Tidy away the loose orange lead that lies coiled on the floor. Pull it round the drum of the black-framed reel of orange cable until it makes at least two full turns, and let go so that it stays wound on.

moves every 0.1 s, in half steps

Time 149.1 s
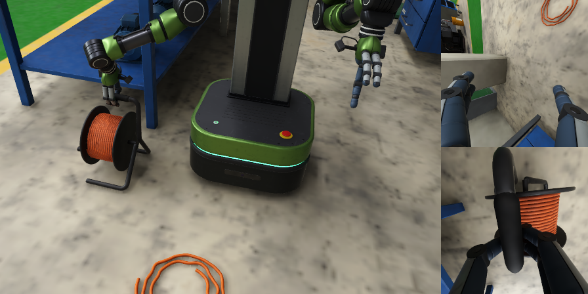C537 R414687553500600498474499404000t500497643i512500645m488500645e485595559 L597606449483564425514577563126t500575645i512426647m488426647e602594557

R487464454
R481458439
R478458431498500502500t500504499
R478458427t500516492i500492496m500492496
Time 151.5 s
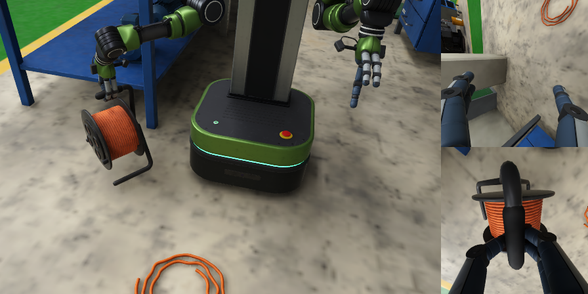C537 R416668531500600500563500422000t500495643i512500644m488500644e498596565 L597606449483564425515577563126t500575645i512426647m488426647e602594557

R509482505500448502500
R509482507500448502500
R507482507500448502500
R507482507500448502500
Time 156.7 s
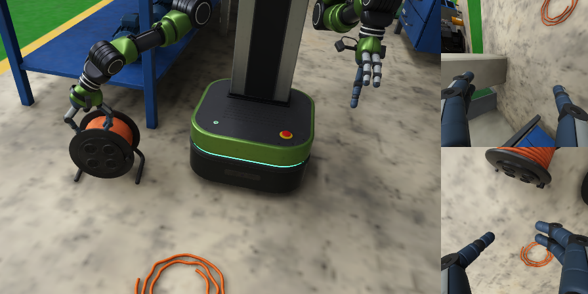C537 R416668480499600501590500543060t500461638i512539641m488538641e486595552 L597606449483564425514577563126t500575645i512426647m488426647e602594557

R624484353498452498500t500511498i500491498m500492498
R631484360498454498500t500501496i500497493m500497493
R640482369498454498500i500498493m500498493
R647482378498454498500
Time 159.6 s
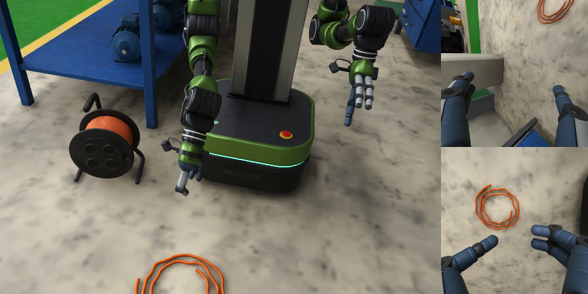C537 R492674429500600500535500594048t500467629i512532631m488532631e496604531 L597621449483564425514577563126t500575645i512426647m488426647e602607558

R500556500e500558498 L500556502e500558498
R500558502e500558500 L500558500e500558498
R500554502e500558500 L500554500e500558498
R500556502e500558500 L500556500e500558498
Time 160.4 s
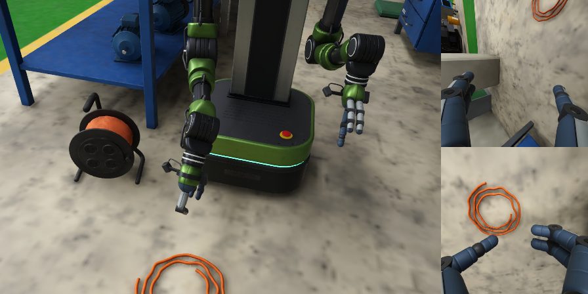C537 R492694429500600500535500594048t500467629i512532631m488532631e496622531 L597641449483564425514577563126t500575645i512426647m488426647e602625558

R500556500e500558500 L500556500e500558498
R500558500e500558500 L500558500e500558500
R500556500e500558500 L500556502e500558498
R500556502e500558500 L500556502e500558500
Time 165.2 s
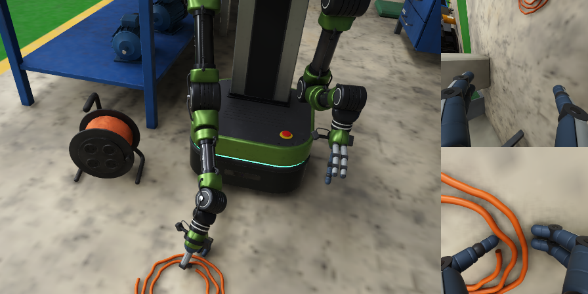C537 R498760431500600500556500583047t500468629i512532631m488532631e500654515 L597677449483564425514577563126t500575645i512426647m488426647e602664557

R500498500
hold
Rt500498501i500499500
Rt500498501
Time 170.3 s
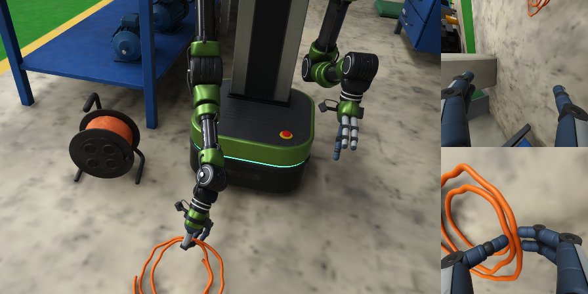C537 R498735431500600500556500583014t500483627i512512629m488516628e500631516 L597651449483564425514577563126t500575645i512426647m488426647e602642556

R500438502e500442502 L500440502e500442500
R500440500e500440498 L500442500e500442500
R500438500m500488495e500442500 L500440500e500442498
R500440500e500440498 L500442500e500442500
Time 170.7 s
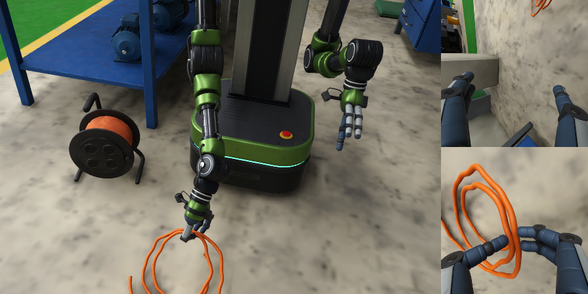C537 R498726431500600500556500583014t500483628i512512629m488515628e500622516 L597642449483564425514577563126t500575645i512426647m488426647e602633556

R500438500e500442500 L500440502e500442500
R500442502e500440498 L500442502e500442500
R500440500e500440498 L500440502e500442500
R500440502t500519487i500485492e500440500 L500440502e500442500
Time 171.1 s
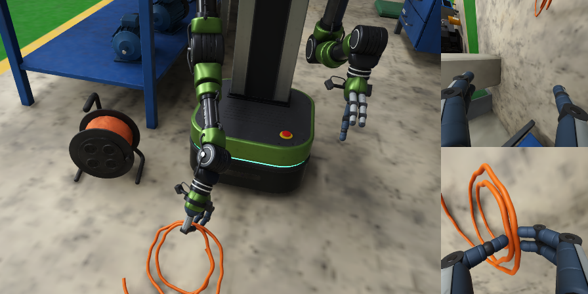C537 R498717431500600500556500583014t500483628i512512629m488515628e500613516 L597633449483564425514577563126t500575645i512426647m488426647e602623556

R502438500e500440498 L500440500e500442500
R502438500e500442500 L500438500e500440498
R502440500e500440498 L500442500e500442500
R500440500e500440498 L500442502e500442500
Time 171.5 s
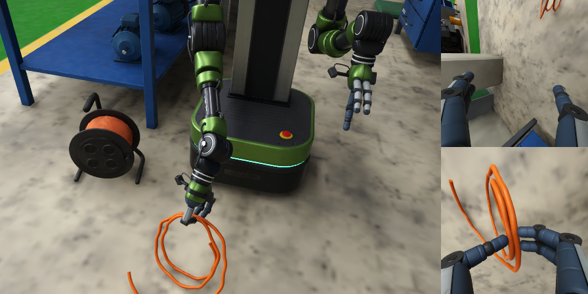C537 R498708431500600500556500583014t500483628i512512629m488515628e500604516 L597624449483564425514577563126t500575645i512426647m488426647e602614556

R500440500e500442500 L500442502e500442500
R500440500e500442500 L500442502e500442500
R500440500e500442500 L500440502e500442500
R500442500e500440496 L500444502e500442502
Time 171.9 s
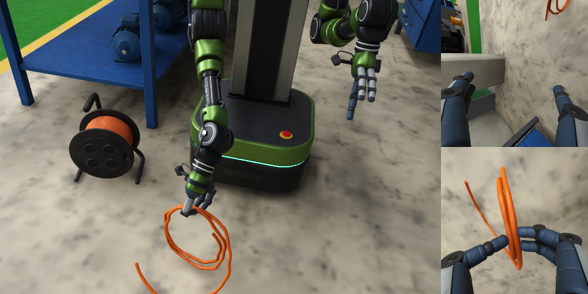C537 R498699431500600500556500583013t500483628i512512629m488515628e500595516 L597615449483564425514577563126t500575645i512426647m488426647e602605556

R500450500e501434488 L500452502e500440504
R500460500e502442486 L500462500e499450506
R500472502e502458486 L500474500e500466504
Rm500488494e501478494 L500486502e500482502
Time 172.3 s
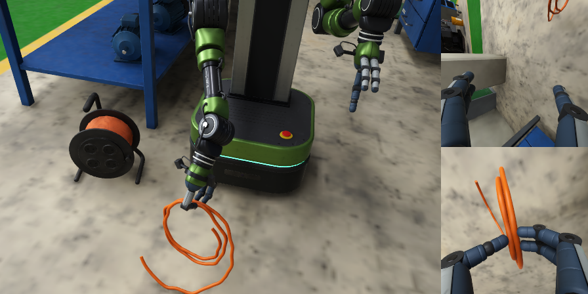C537 R498693431500600500556500583013t500483628i512512629m488515628e500586514 L597609449483564425514577563126t500575645i512426647m488426647e602597557

Le500494500
hold
R500496500
hold
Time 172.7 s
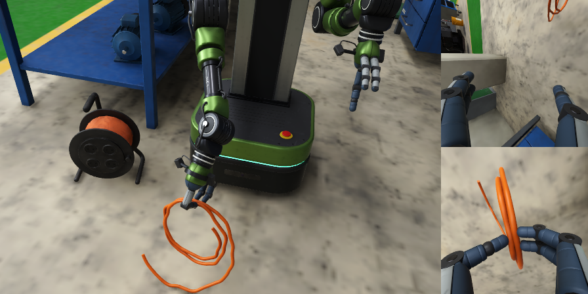C537 R498693431500600500556500583013t500483628i512512629m488515628e500585514 L597609449483564425514577563126t500575645i512426647m488426647e602596557

hold
hold
R496480498500510498500
R495464495500520498500
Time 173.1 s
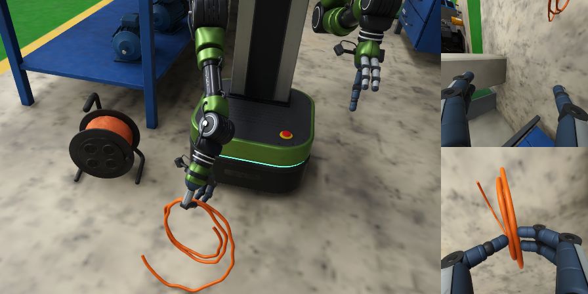C537 R498692430500600500558500582013t500483628i512512629m488515628e500585514 L597609449483564425514577563126t500575645i512426647m488426647e602596557

R493444491500530498500
R493432489500538498500
R491424489500544498500
R489418491502548498500
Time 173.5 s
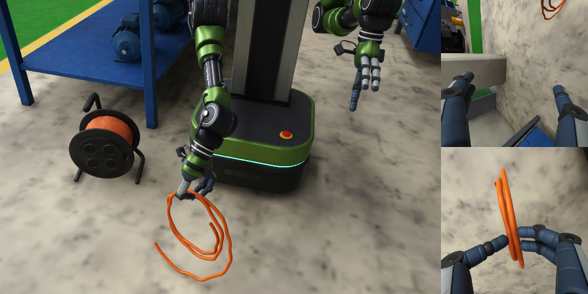C537 R496682429502600500573499568013t500483628i512512629m488515628e500587517 L597609449483564425514577563126t500575645i512426647m488426647e602596557

R481416494502550498500
R472418501502550500500
R458428511502552498500
R447438522502552498500
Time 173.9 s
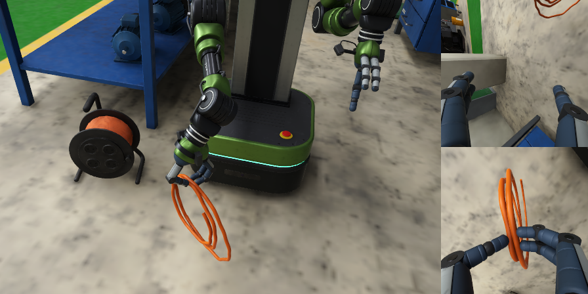C537 R492670429502600500589498546012t500483627i512511629m488515628e499588519 L597609449483564425514577563126t500575645i512426647m488426647e602596557

R438452533500552498500
R433464540500552498500
R430474546500552498500
R428482548502552498500t500518488
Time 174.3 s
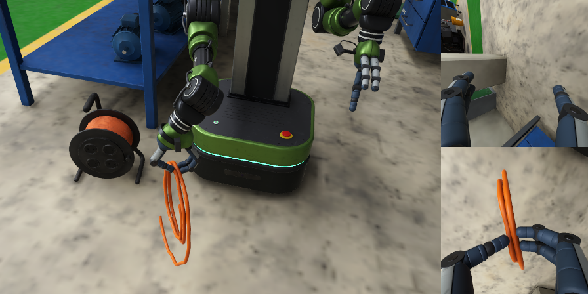C537 R482665435504600500598496520011t500484627i512511629m488514628e496590523 L597609449483564425514577563126t500575645i512426647m488426647e602596557

R428490550502552498500i500486493
R428494550502550498500t500518488
R429498552500550500500
R429498554500552500500t500518488m500488494
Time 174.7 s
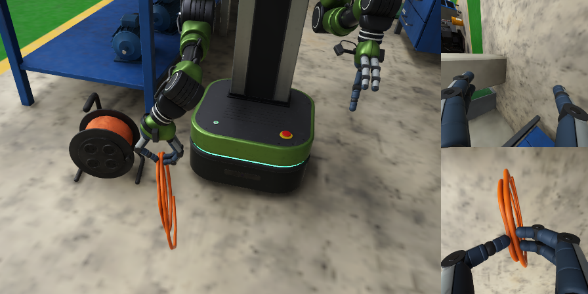C537 R472664442505600499600495496010t500485627i512510629m488514629e492591526 L597609449483564425514577563126t500575645i512426647m488426647e602596557

R429498552500552500500i500486493
R429500554500552498500m500487493
R427500552500550498500t500517488i500485492
R427500552498550498500
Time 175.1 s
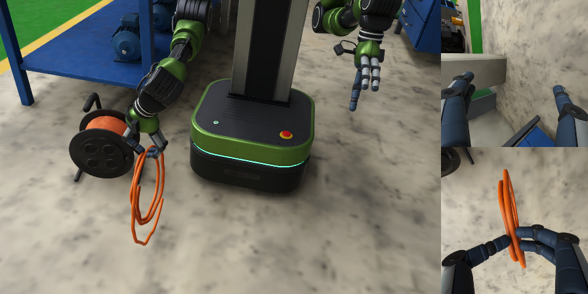C537 R459664451505600498594494465009t500486627i512510629m488514629e489592529 L597609449483564425514577563126t500575645i512426647m488426647e602596557

R427500552498552498500
R429502554500552498500t500518488
R429502554500552498500
R429500554500552498500m500487493
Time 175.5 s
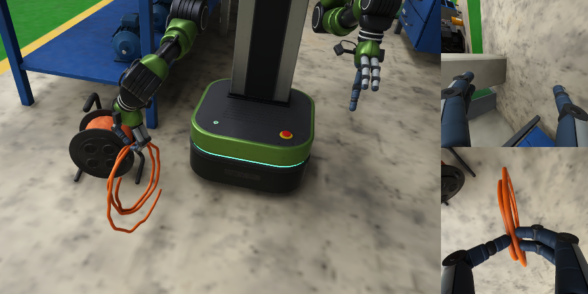C537 R448665459505600496580493441008t500486627i512509629m488514629e485593531 L597609449483564425514577563126t500575645i512426647m488426647e602596557

R429500554498552500500
R429500552498552500500
R429500552498552500500t500518487m500486492
R429500552498552498500i500485491
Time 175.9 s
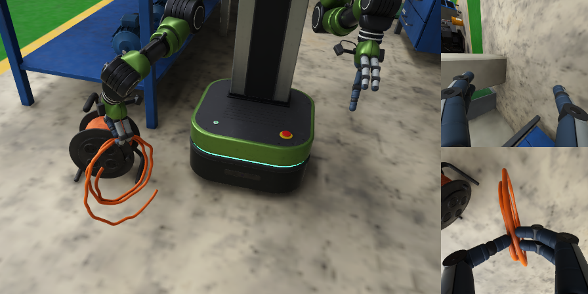C537 R437666467504600493560492421008t500487627i512509629m488514630e482593533 L597609449483564425514577563126t500575645i512426647m488426647e602596557

R429500552498552498500
R429500554498552500500
R429500554498550500500m500486492
R429500554500550500500
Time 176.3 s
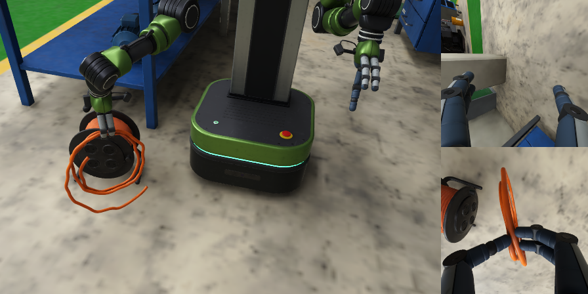C537 R426666475503600491536491407007t500487627i512509629m488514630e477593534 L597609449483564425514577563126t500575645i512426647m488426647e602596557

R432500550498548500500
R436500547498548500500
R445500542498542500500i500486492
R451498537498536500500
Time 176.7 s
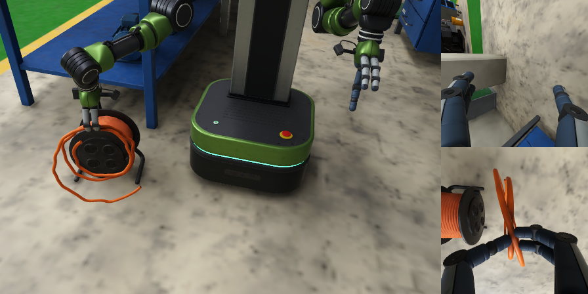C537 R416667482501600490512490401006t500487627i512508629m488513629e472592535 L597609449483564425514577563126t500575645i512426647m488426647e602596557

R462498530500528500500t500518487
R471498523500522500500
R482496514i500486492
hold
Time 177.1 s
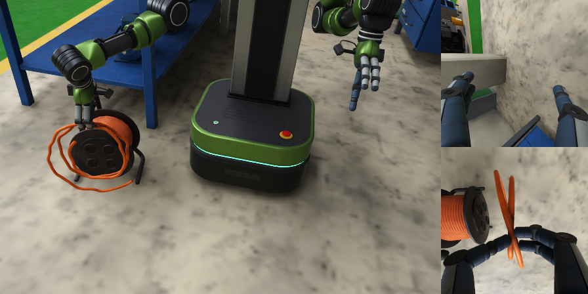C537 R411667485500600490501490400006t500487627i512508629m488512629e469591535 L597609449483564425514577563126t500575645i512426647m488426647e602596557

Rm500487493
hold
hold
hold
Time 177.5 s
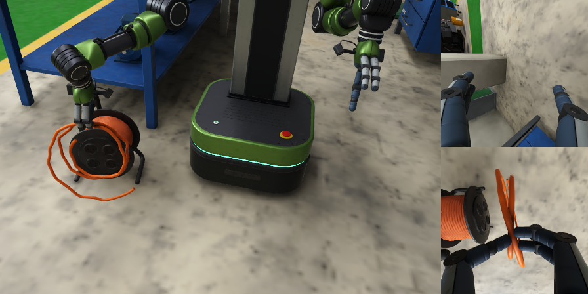C537 R411667485500600491501491400005t500487628i512507629m488512629e469591535 L597609449483564425514577563126t500575645i512426647m488426647e602596557

hold
R500498500498500502500
hold
hold
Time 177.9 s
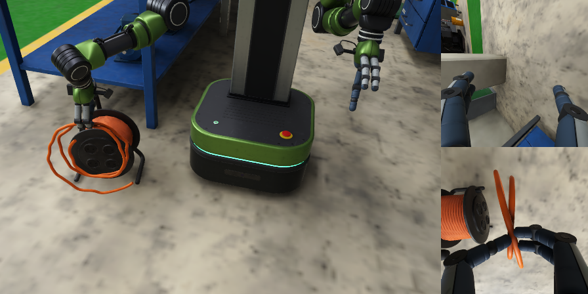C537 R411667485500600490501490400005t500487628i512507629m488512629e469591535 L597609449483564425514577563126t500575645i512426647m488426647e602596557

hold
hold
hold
hold
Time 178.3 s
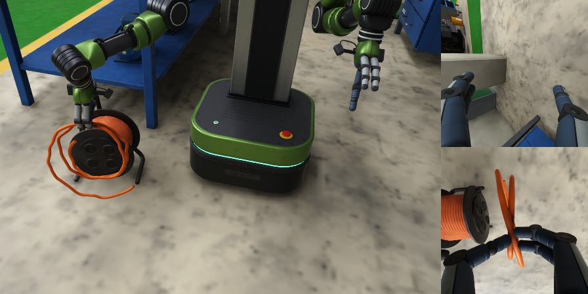C537 R411667485499599490501490401005t500487628i512507629m488512629e469591535 L597609449483564425514577563126t500575645i512426647m488426647e602596557

hold
hold
hold
hold
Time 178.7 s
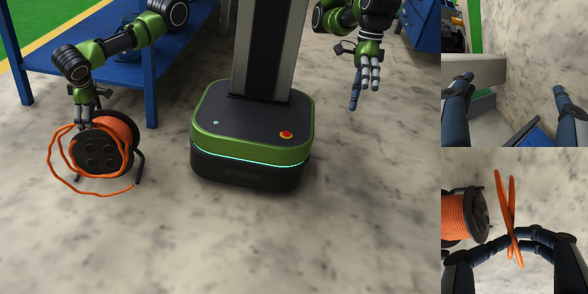C537 R411667485499599490501490401005t500487628i512507629m488512629e469591535 L597609449483564425514577563126t500575645i512426647m488426647e602596557

hold
hold
hold
hold
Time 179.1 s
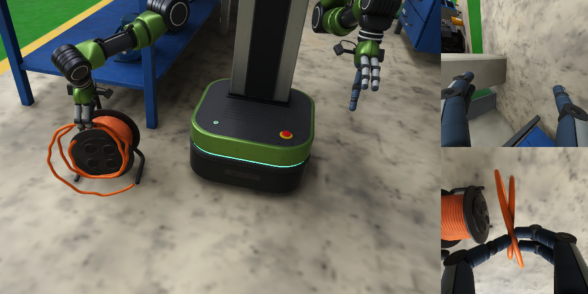C537 R411667485499599490501490401005t500487628i512507629m488512629e469591535 L597609449483564425514577563126t500575645i512426647m488426647e602596557

hold
R501500506498502500500
R501504512
R501512524500504500500
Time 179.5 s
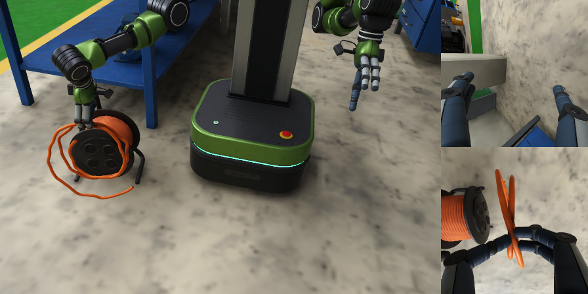C537 R411668486500599490500490401005t500487628i512507629m488512629e469591535 L597609449483564425514577563126t500575645i512426647m488426647e602596557

R502518536
R504528553
R506534567500502498500
R509540580502502500500
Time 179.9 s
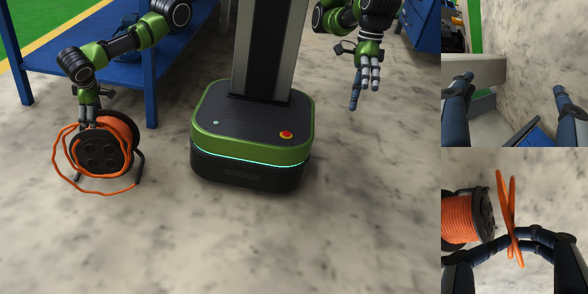C537 R411672494500600490498490400005t500487628i512507629m488512629e471593539 L597609449483564425514577563126t500575645i512426647m488426647e602596557

R510542586
R514540588504500504500
R516534586503496506500
R519526583505492511500
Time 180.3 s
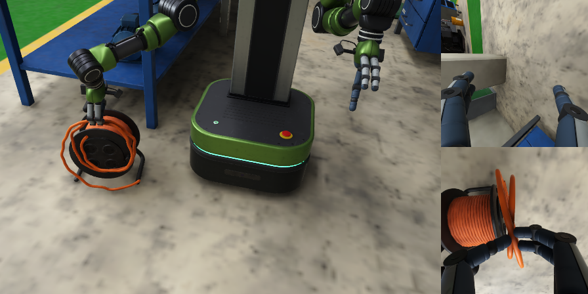C537 R413679508498600492499492400005t500487628i512507629m488512629e476595546 L597609449483564425514577563126t500575645i512426647m488426647e602596557

R521518579504488515500
R521512575506486517500
R522508571506484519500
R520508567504484519500i500486492
